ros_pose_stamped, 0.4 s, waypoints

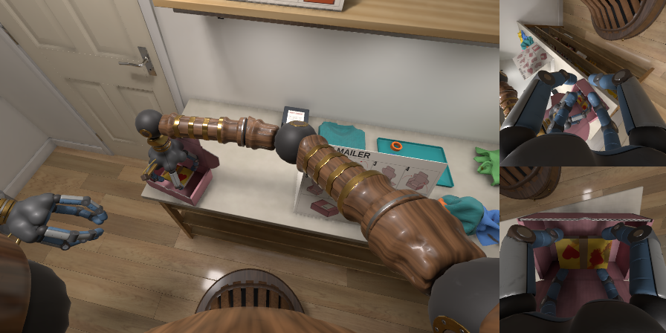R 556 288 901, 0 0 -100, 93 36 0, 102, tips 0 -61 179, 61 -1 178, -2 60 179, -62 1 179. L 305 441 1034, 3 -74 -67, -72 44 -53, 39, tips 0 29 179, 29 0 179, 0 -29 179, -29 0 179. Base. Head 0 58. Camera 104 6 1678, 53 0 -85, 0 -100 0
right_pose: {position: {x: 0.5561, y: 0.2882, z: 0.9005}, orientation: {x: -0.567, y: -0.824, z: 0.003, w: 0.000}}
right_gripper: {position: 0.1020}
right_thumb: {thumb_x: 0.0000, thumb_y: -0.0612, thumb_z: 0.1787}
right_index: {index_x: 0.0614, index_y: -0.0011, index_z: 0.1784}
right_middle: {middle_x: -0.0018, middle_y: 0.0605, middle_z: 0.1785}
right_ring: {ring_x: -0.0622, ring_y: 0.0012, ring_z: 0.1788}
left_pose: {position: {x: 0.3046, y: 0.4412, z: 1.0336}, orientation: {x: 0.365, y: -0.837, z: 0.380, w: 0.149}}
left_gripper: {position: 0.0387}
left_thumb: {thumb_x: 0.0000, thumb_y: 0.0290, thumb_z: 0.1787}
left_index: {index_x: 0.0287, index_y: -0.0002, index_z: 0.1790}
left_middle: {middle_x: -0.0004, middle_y: -0.0293, middle_z: 0.1789}
left_ring: {ring_x: -0.0290, ring_y: -0.0002, ring_z: 0.1790}
base: {forward: 0.0000, left: 0.0000, turn_left: 0.000}
head: {pan: -0.001, tilt: 1.011}

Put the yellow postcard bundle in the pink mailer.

right_pose: {position: {x: 0.5585, y: 0.2876, z: 0.8667}, orientation: {x: -0.567, y: -0.824, z: 0.000, w: -0.001}}
right_gripper: {position: 0.0867}
right_thumb: {thumb_x: -0.0010, thumb_y: -0.0531, thumb_z: 0.1774}
right_index: {index_x: 0.0512, index_y: 0.0069, index_z: 0.1764}
right_middle: {middle_x: 0.0062, middle_y: 0.0495, middle_z: 0.1765}
right_ring: {ring_x: -0.0493, ring_y: -0.0076, ring_z: 0.1766}
left_pose: {position: {x: 0.3043, y: 0.4409, z: 1.0338}, orientation: {x: 0.364, y: -0.837, z: 0.380, w: 0.149}}
left_gripper: {position: 0.0388}
left_thumb: {thumb_x: 0.0000, thumb_y: 0.0293, thumb_z: 0.1787}
left_index: {index_x: 0.0292, index_y: 0.0000, index_z: 0.1791}
left_middle: {middle_x: -0.0004, middle_y: -0.0298, middle_z: 0.1789}
left_ring: {ring_x: -0.0289, ring_y: -0.0003, ring_z: 0.1790}
base: {forward: -0.0001, left: -0.0002, turn_left: 0.000}
